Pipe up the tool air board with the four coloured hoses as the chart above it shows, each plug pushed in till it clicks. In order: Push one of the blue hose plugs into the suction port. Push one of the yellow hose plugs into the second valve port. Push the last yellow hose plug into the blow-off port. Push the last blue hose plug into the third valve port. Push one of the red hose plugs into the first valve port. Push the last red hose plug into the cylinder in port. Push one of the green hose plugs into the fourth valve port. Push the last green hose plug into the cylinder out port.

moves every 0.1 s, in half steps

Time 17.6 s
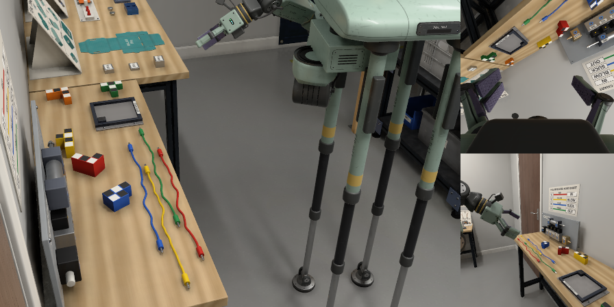C535 R479671642418555482495462408120e584682709

hold
B501502501
B504508505
B508516511
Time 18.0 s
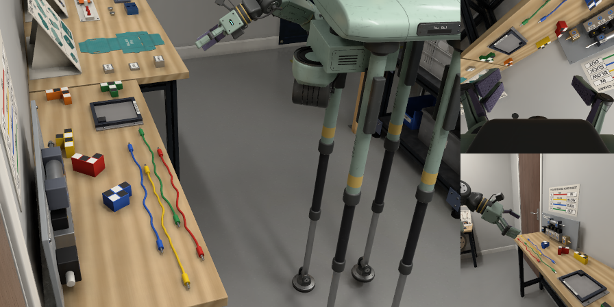C535 R479671640418555482495462408120e583682708

B511524517
B514531521
B516536524
B518539526
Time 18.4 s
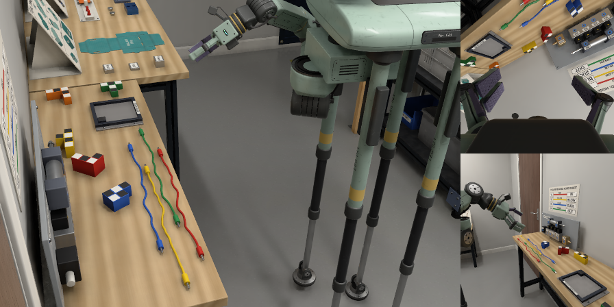C535 R474671616420555476501462407120e575682693

B519540528
B519540528
B518539527
B516535524
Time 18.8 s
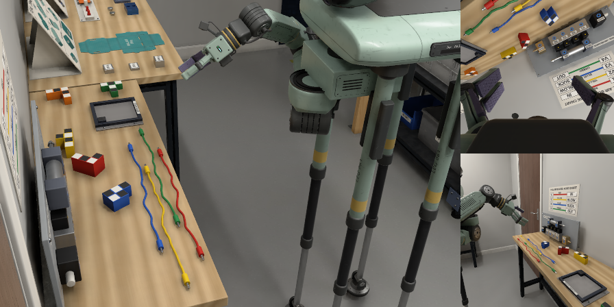C535 R471671590422555471508462408120e565682671

B513530520
B510523516
B507515510
B504507505
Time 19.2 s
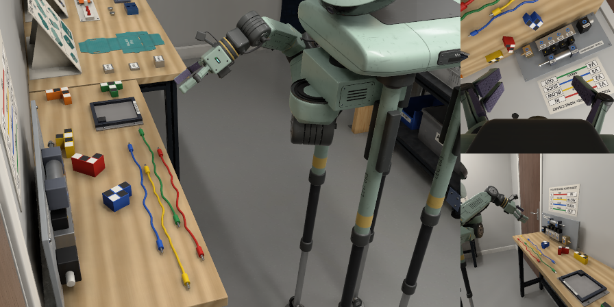C535 R470671571423555467512463408120e560682658

hold
hold
hold
hold
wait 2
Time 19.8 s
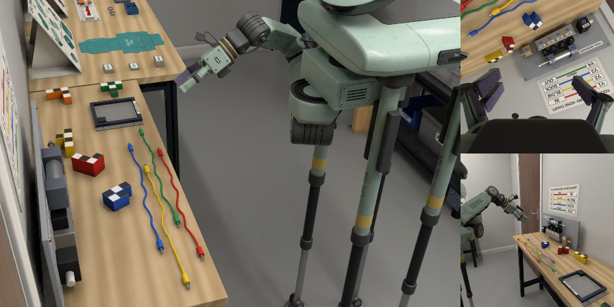C535 R470671571423555467512462408120e560682657

R501502496498498498500
R504504485496494497500
R506504473491490493500e492500501
R509506462485486490500e492496497
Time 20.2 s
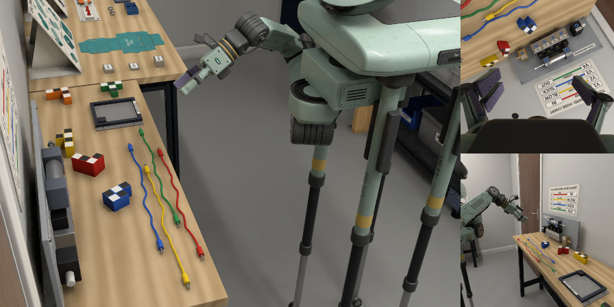C535 R471672567427556461516457411120e558683657

R514506452480484487500e490500501
R520504441474480483500e484504500
R525498430469476480500e478504501
R528490426463472477500e474506499
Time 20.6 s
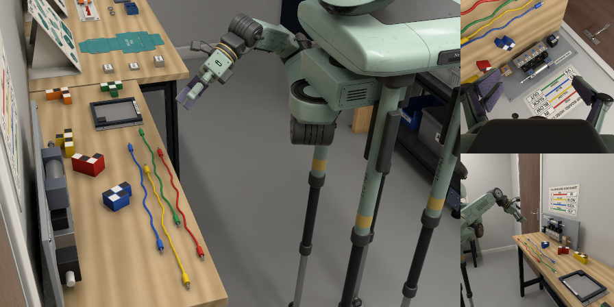C535 R475672554442555440521439424120e555682657

R532480423458472473500e467506498
R536470421454472470500e466506499
R536456423447474467500e467506498
R531442431443476463500e465508497
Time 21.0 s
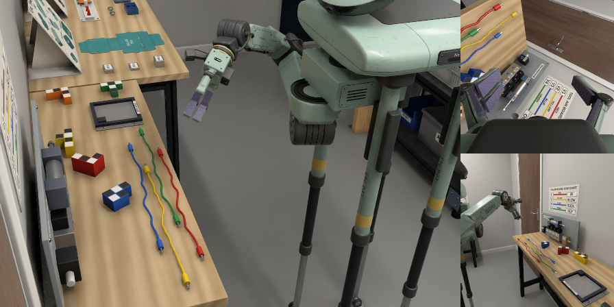C535 R482665538466540415516413453120e549683657

R524430440438478458500e461510495
R509420450437480454500e457510496
R493412463435486450500e455510492
R474412475436492446500e453516492
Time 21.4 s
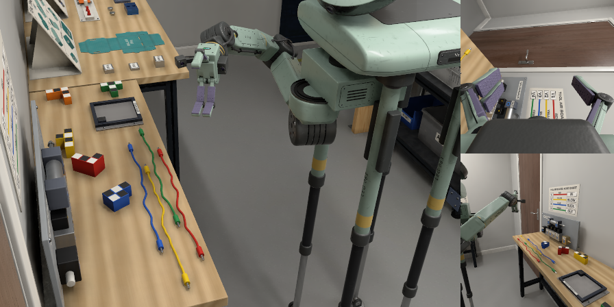C535 R483649529485507401487401495120e541683656

R454414486435496440500e455516494
R431426497439500436500e454508488
R410444506445506433500e456510488
R394464510448510430500e456512488
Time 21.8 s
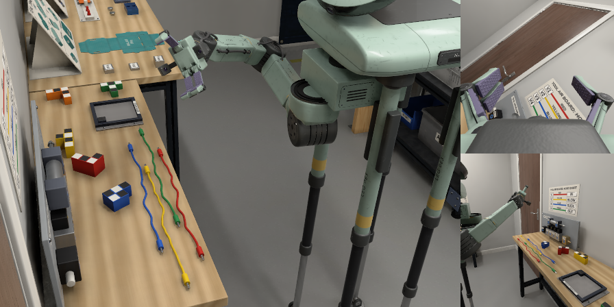C535 R469635528479475406445423533120e532685654

R384486507454514429500e454510486
R385510497465520436500e447512481
R397536484478524442500e445516479
R415560469493524446500e444514477
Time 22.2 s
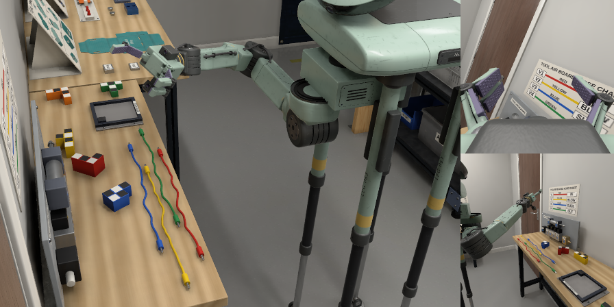C535 R446638527454470417426462555120e522687650

R430588459505522447500e444512473
R449608454515516448500e448508471
R469622452523510448500e452510474
R491630451530504450500e454508472
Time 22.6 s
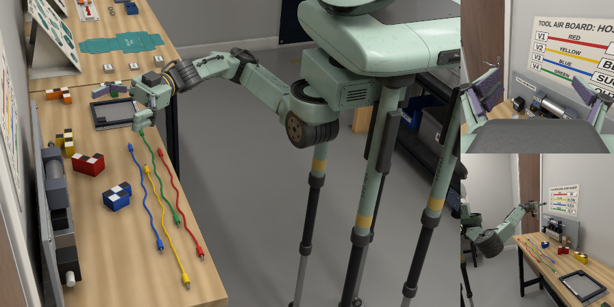C535 R437660517440499420421483559120e511690645

R512628454534500453500e458504473
R529622458535494459500e465500477
R540610464533490463500e469498478
R547598472532488467500e471498476
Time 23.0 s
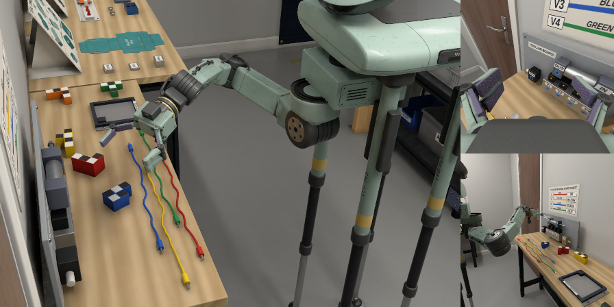C535 R443685509448534421415493553120e503691640

R550582479529486472500e475498477
R548568483525486476500e480496483
R539552489520488481500e482500484
R531540492516490486500e484504488
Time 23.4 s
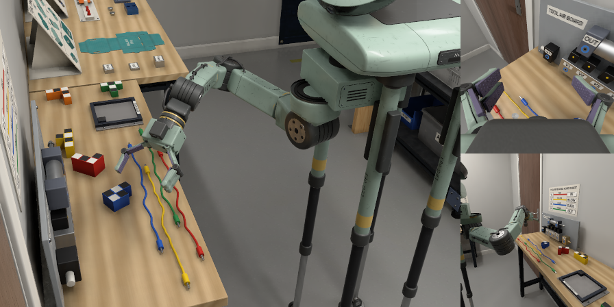C535 R452697506461552424411498545120e499692636

R522526497511492490500e490498489
R512512498e498496498
R504502499502498498500e498500498
hold
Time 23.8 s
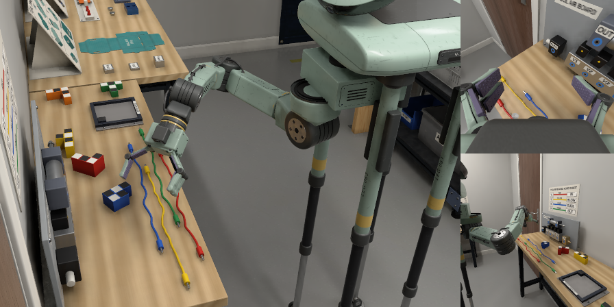C535 R455700506466557425409500541120e498692635

hold
hold
R502512502510492499460
R506524503520484499460
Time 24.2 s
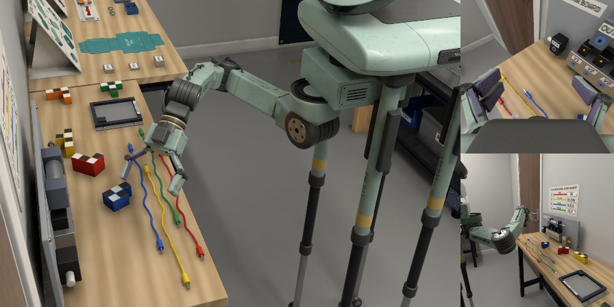C535 R455702506469561427408499538118e497692635

R506526503526478499460
R504524503528476498460
R504522501530474498460
R506522501530474498460
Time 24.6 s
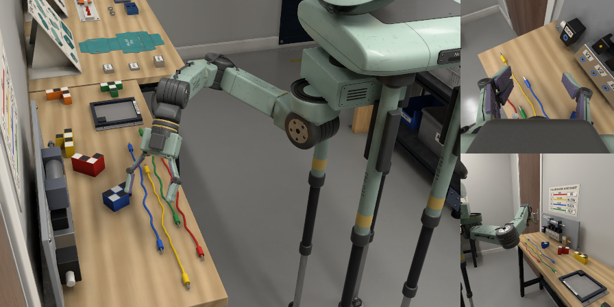C535 R456706506480573435403494523091e493687630

R506522499530474498460
R506522499530476498460e472462459
R506522499532474498460
R506522501530474498463
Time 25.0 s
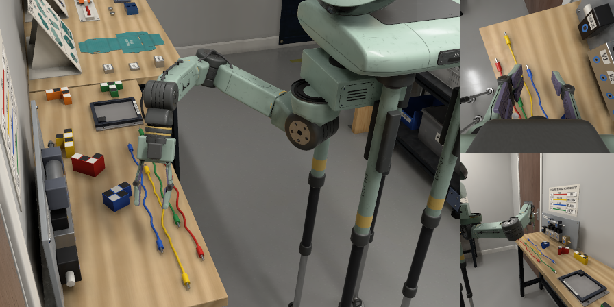C535 R458711506494587451400493500050e487681622

R506524501530474496500
R506524499530476498500
R506524499532476498500
R506524499530476498500e477470447
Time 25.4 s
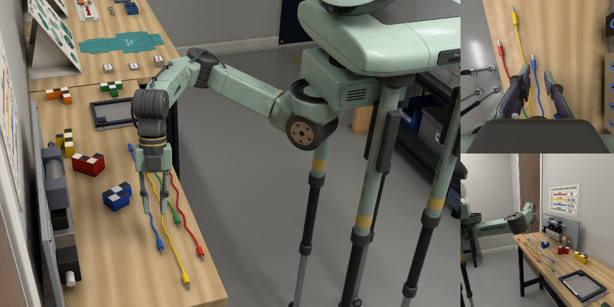C535 R459716506503596471402497481026e481676611

R508530501524480499500
R508532503518484500500
R506522503510490499500
R502510502504496499500
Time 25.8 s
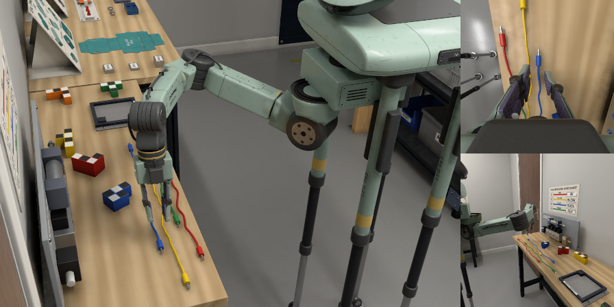C535 R460722507506598482404501471026e478674605

hold
hold
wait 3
R499528490500492500497
R496556482500486500500e488526487
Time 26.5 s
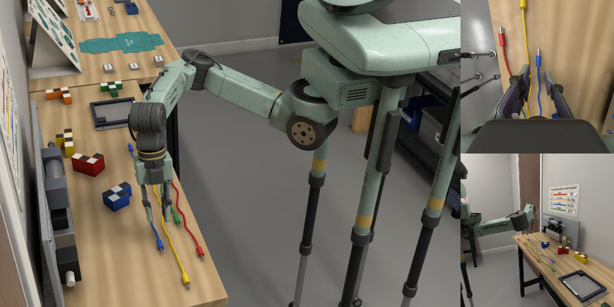C535 R460723506506598482405500469026e478675604

R494570483500484500500
R495564491500486500500
R499550496
R500538498500500500500
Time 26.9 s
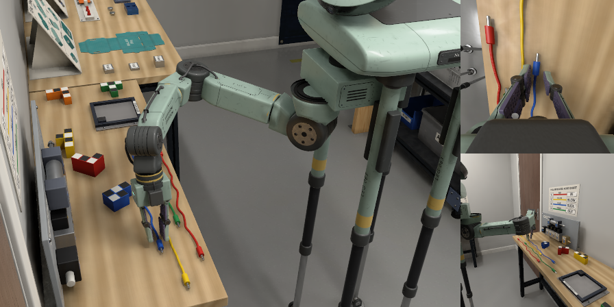C535 R459735504508598483408501461023e475682602

R500520500500512502500
R502512500500520500500
R502508500500516500477e503494506
R502506500
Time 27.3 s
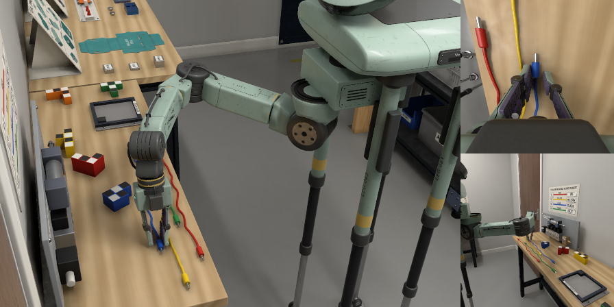C535 R459739504506598482405500469023e476682603

hold
R500506498498502500500
hold
hold
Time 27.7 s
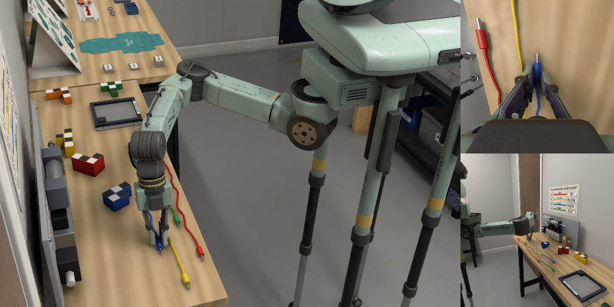C535 R460739504506598482404500471013e476682603

hold
hold
R498472500498506498500
R496442501497514496500
